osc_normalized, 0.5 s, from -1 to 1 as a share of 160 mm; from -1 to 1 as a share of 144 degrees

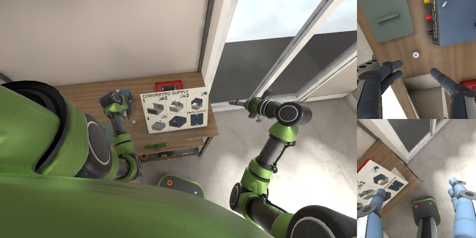R 523 -161 1238, 42 6 -91, -18 -97 -14, 126, tips 0 -75 146, 12 74 147, -12 74 147. L 429 482 999, -4 -1 -100, 99 12 -4, 57, tips 0 37 145, 12 -37 147, -12 -36 146. Base. Camera 95 23 1824, 43 15 -89, 33 -94 0

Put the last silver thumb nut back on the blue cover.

[-0.002, -0.005, 0.000, 0.000, 0.000, 0.000, -1.00, 0.000, 0.000, 0.000, 0.000, 0.000, 0.000, 0.000, 0.000, 0.000, -0.010, -0.023, -0.383, 0.000, 0.000, 0.000, 0.10, 0.000, 0.000, 0.000, 0.000, 0.000, 0.000, 0.000, 0.000, 0.000, 0.000, 0.000, 0.000]
